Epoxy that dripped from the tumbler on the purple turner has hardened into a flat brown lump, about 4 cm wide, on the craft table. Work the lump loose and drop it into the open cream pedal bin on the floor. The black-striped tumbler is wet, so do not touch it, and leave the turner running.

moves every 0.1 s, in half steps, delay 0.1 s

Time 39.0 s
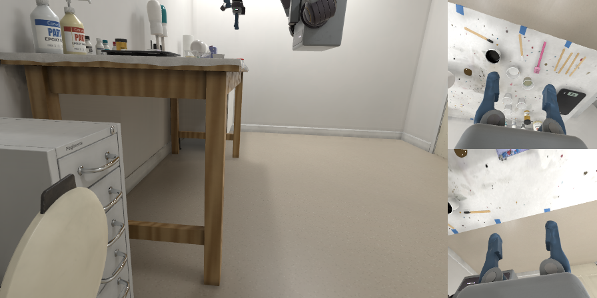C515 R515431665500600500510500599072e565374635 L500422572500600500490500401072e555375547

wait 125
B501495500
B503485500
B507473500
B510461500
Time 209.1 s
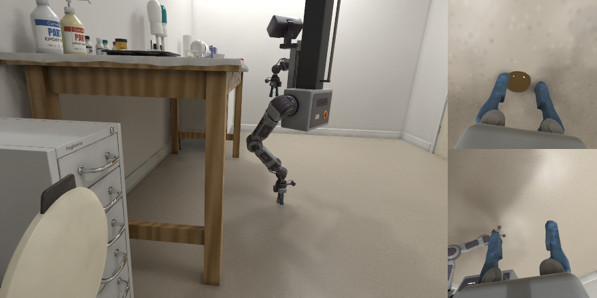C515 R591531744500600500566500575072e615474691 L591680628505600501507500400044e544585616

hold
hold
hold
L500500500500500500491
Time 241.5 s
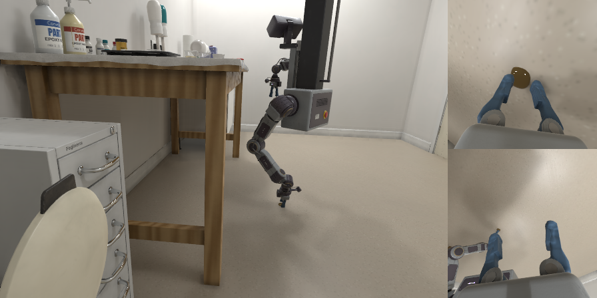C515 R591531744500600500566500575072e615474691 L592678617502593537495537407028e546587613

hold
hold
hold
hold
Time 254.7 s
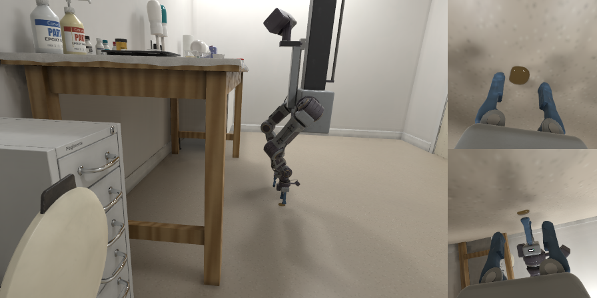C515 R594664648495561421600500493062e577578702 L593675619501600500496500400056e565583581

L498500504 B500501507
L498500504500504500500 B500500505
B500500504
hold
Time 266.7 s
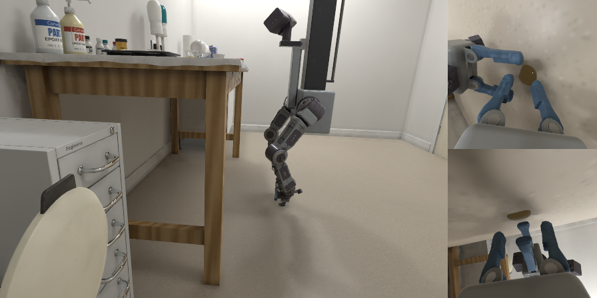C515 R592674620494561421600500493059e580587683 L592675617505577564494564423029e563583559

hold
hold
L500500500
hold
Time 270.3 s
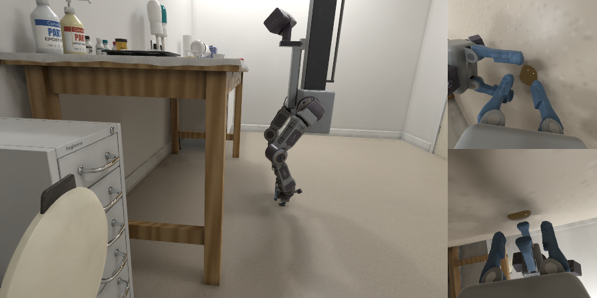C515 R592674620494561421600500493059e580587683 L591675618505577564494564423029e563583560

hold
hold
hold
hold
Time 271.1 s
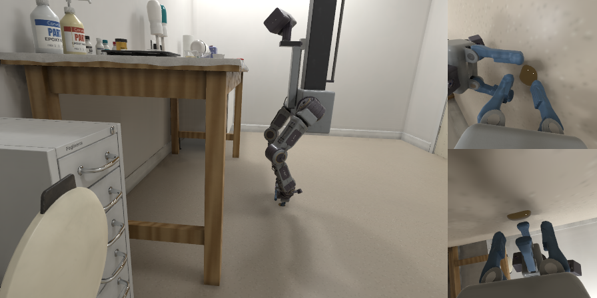C515 R592674620494561421600500493059e580587683 L592675618505577564494564423029e563583560

hold
hold
hold
hold
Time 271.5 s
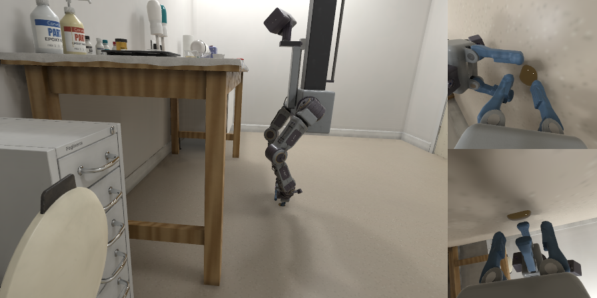C515 R592674620494561421600500493059e580587683 L592675618505577564494564423029e563583560

hold
hold
hold
hold
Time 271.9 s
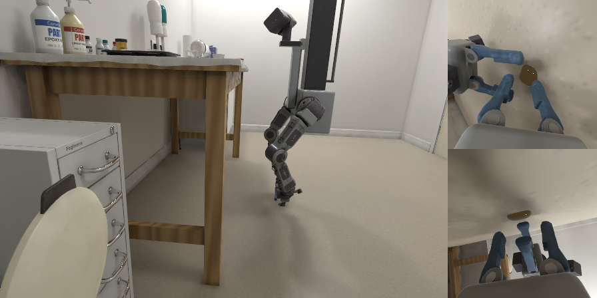C515 R592674620494561421600500493059e580587683 L592675618505577564494564423029e563583560

hold
hold
hold
hold
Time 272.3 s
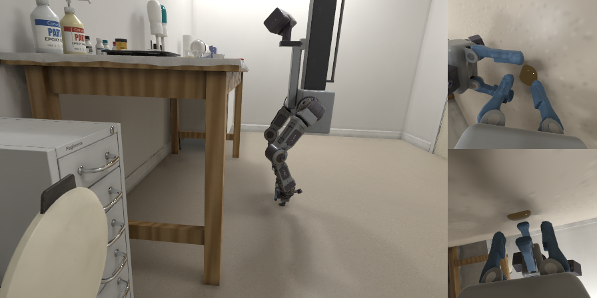C515 R592674620494561421600500493059e580587683 L592675618505577564494564423029e563583560

hold
hold
hold
hold
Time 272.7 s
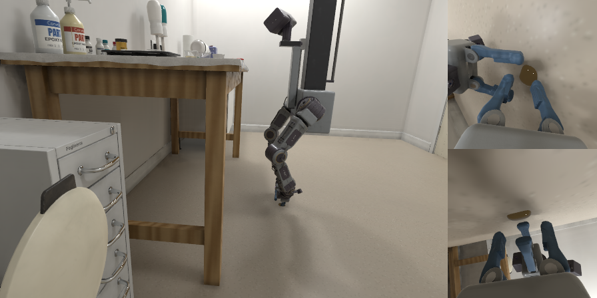C515 R592674620494561421600500493059e580587683 L592675618505577564494564423029e563583560

R502498505500504500500 L499498497
R506498511498510499500 L497496492
R510496520497520501500 L495492487
R515496529495528502500 L493490481
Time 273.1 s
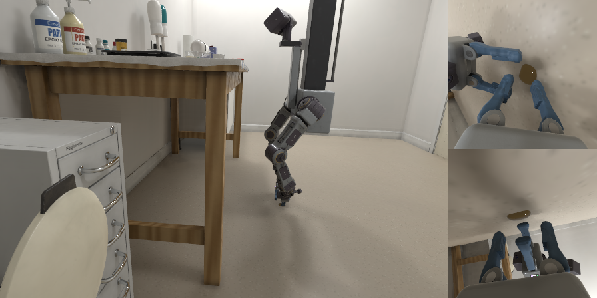C515 R592674621492561421599500490059e581587684 L591674617505577564494564423029e563583559

R519494535495536502500 L492488479500498496500
R518498537495538502460 L491490476500494491483
R514502526496532500460 L493494481499488484500
R507508514497524501460 L493498486497482477500
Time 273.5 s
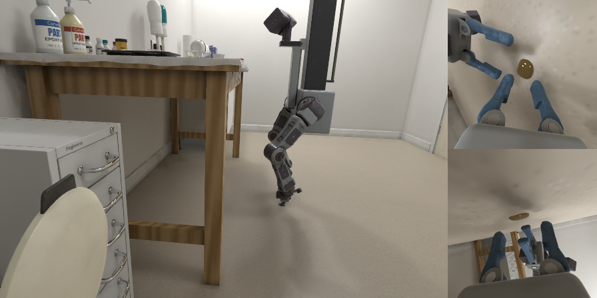C515 R595673627476558423595500470057e588590689 L590672613506577564498564423029e561581556

R500512500497514501460 L495500491498478471500
R495514491499506502460 L498502495498476466500
R494512489499502502462 L499504497497474463500
R497508492500500500500 L500504500497474463500
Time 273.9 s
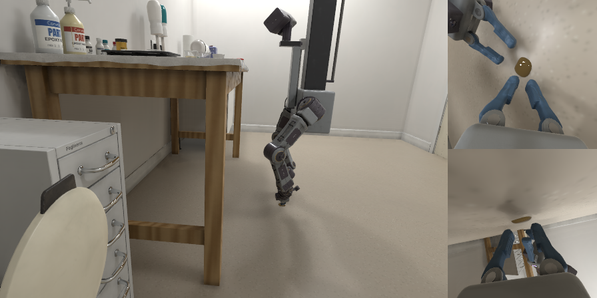C515 R595675627469557424593500462024e595592688 L589672612511576564519561423012e560580554

L502506501497472463500
L501504503497472463500
R500500500 L502506501497474463500
L500504500497474463500
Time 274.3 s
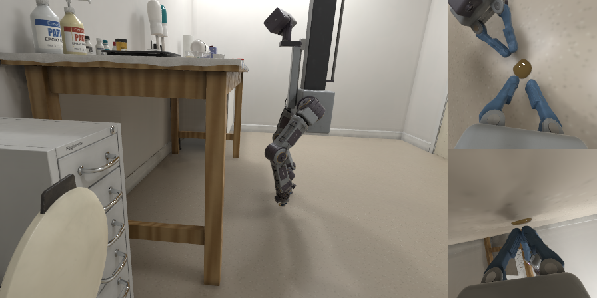C515 R595676626469557424593500462000e596592687 L589673612517574565544553428012e561580552

L501504498497474463500
L500504500497474463500
L500504500497472463500
L500504500497472463500
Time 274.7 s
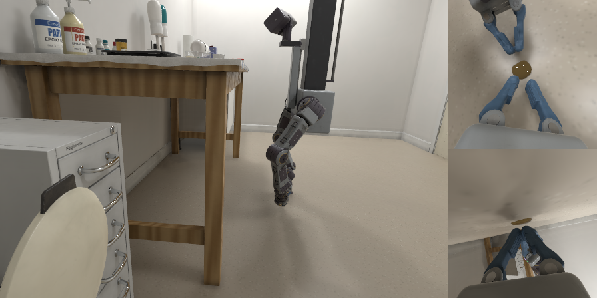C515 R595676626469557424593500462000e596592687 L589674612523571567566540436012e563581551

L500504500497472463500
L500504500497474463500
L500504500497474463500
L500504500496474465500
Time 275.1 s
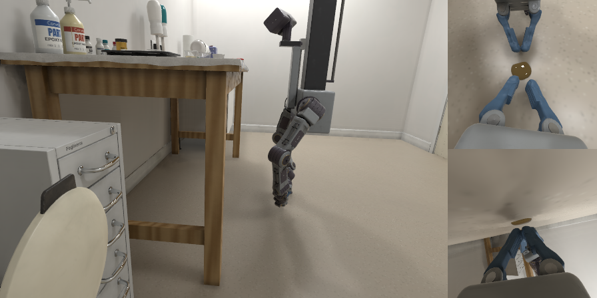C515 R595676626469557424593500462000e596592687 L590675612527567570582522447012e565582550

L500502500497476468500
L500504500497480472500
L500502500498484479500
L499502502500490487500
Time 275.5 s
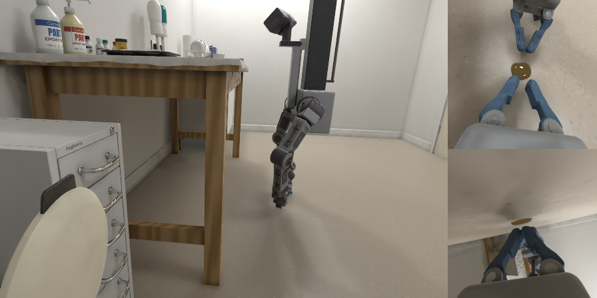C515 R595676626469557424593500462000e596592687 L590675612529563572591504459012e568584549

hold
hold
hold
hold
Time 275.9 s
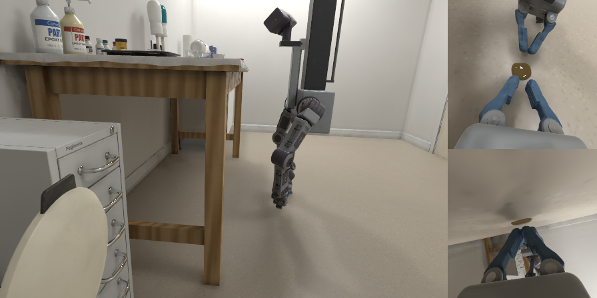C515 R595676626469557424593500462000e596592687 L589676612530561573593500462012e569584549

hold
hold
R501500498
hold
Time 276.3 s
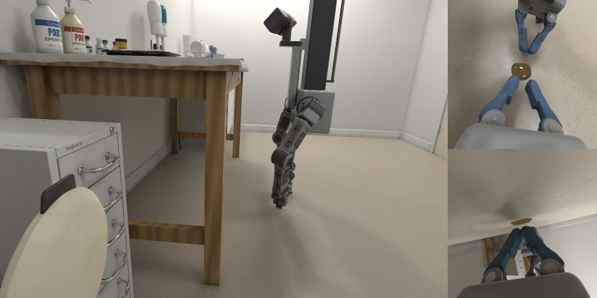C515 R595676626469557424593500462000e596592687 L589675612530561573593500462012e569584549

hold
hold
hold
hold
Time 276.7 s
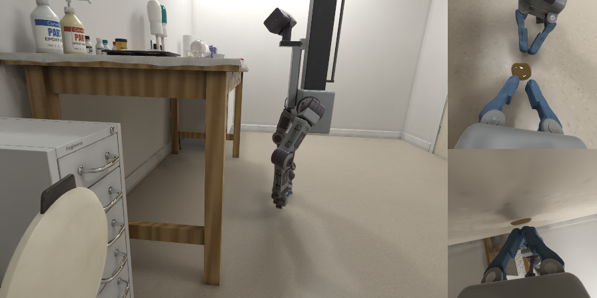C515 R595676626469557424593500462000e596593687 L589675612530561573593501462012e569584549

hold
hold
hold
hold
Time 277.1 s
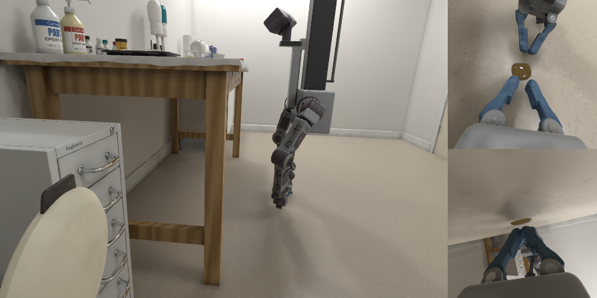C515 R595676626469557424593500462000e596593687 L589675612530561573593501462012e569584549

hold
hold
hold
hold
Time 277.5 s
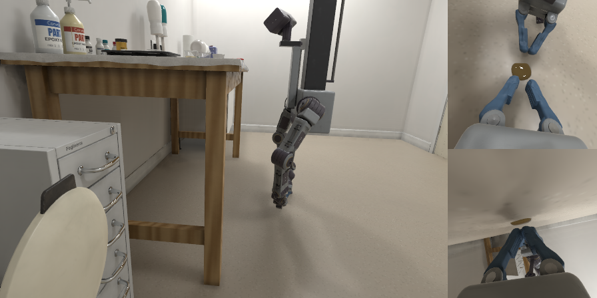C515 R595676626469557424593500462000e596593687 L589676612530561573593501462012e569584549

hold
R498504499500494500500 L502502501500494500500
R495508497500486500500 L504504502500486500500
R491512496500476500500 L506508505500478500500
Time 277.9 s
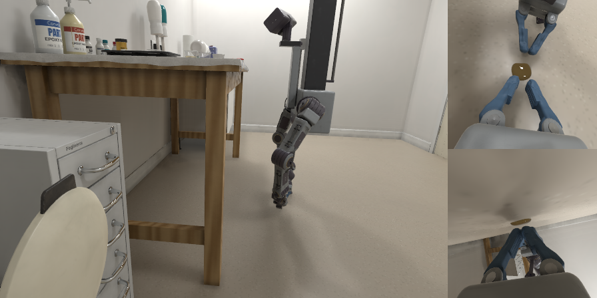C515 R595676626471557423593500464000e596593687 L590676612528562574593500464012e569585549

R492514494500470500500 L508512506500472500500
R490516493500468500500 L510514507500468500500
R492516494500470500500 L510514507500470500500
R493512492500478500500 L509514509500476500500
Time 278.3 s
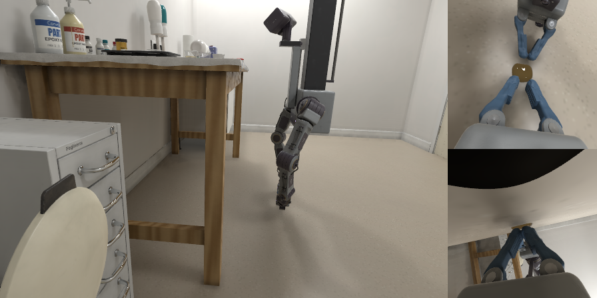C515 R593678625484557419598500480000e593592685 L591678613516561577598500479012e574587548

R497508492 L507512508500486500500
R498504490 L503510508
R497504488 L500506504
R499500497 L499502497500500500500
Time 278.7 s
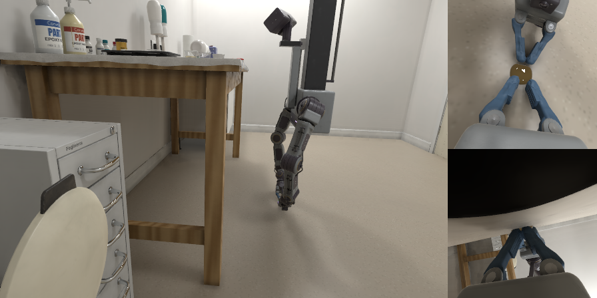C515 R593679624490557418599500488000e592592683 L592679615510561578599500487012e579589548

L500500496
hold
hold
hold
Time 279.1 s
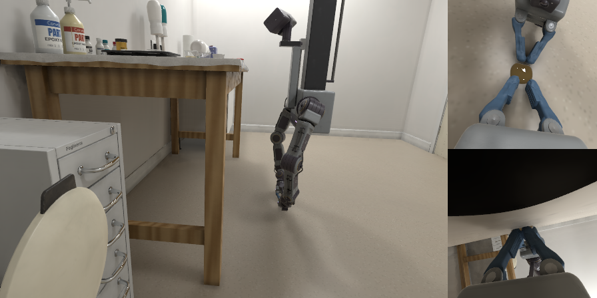C515 R593679624490557419599500488000e591592684 L592679614510561578599500487012e579590548

hold
hold
hold
hold
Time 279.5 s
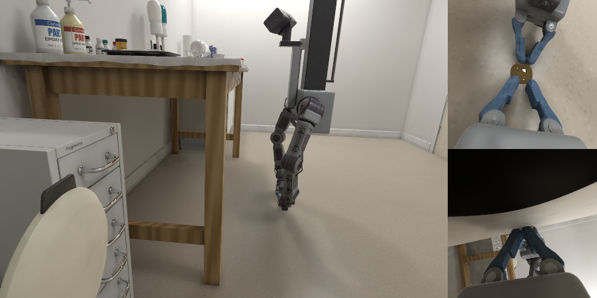C515 R593679624490557419599500487000e591592684 L592679614510561578599500487012e579589548

hold
hold
hold
hold
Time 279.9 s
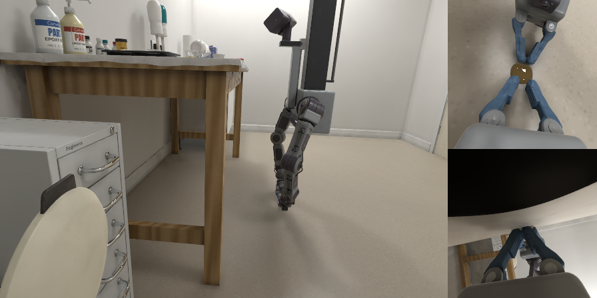C515 R593679624490557419599500487000e592592684 L592679614510561578599500487012e579589548

hold
hold
hold
hold
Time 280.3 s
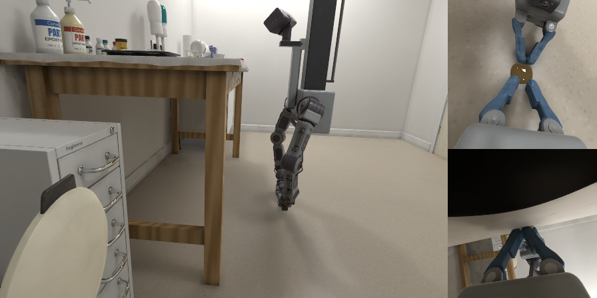C515 R593679624490557419599500487000e592592684 L592679614510561578599500487012e579589548

hold
hold
hold
hold
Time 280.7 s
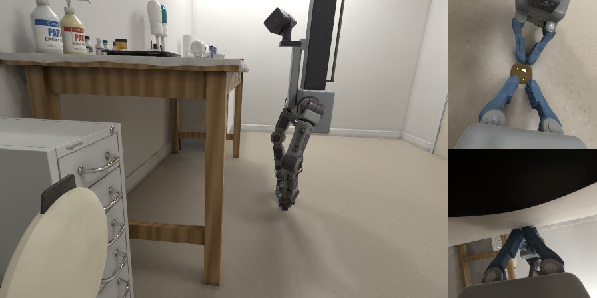C515 R593679624490557419599500487000e592592684 L592679614510561578599500487012e579589548

hold
hold
hold
hold
